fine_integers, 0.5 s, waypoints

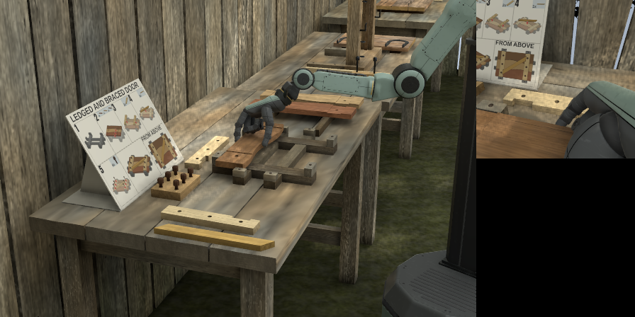R 626 -484 61, 51 19 -84, 35 -94 0, 52, tips 20 8 149, 19 104 150, 8 54 76, -14 51 68. Base. Camera 2256 1099 870, -66 -66 -36, -71 71 -1
62570,-48379,6111,-28719,-5264,-8510,5223,2003,798,14900,1949,10427,15026,792,5435,7607,-1353,5137,6780,0,0,0

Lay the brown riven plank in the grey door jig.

62559,-48347,4969,-28721,-5264,-8519,5500,1961,601,14884,1949,10647,15055,793,5351,7659,-1349,5053,6824,3,0,5
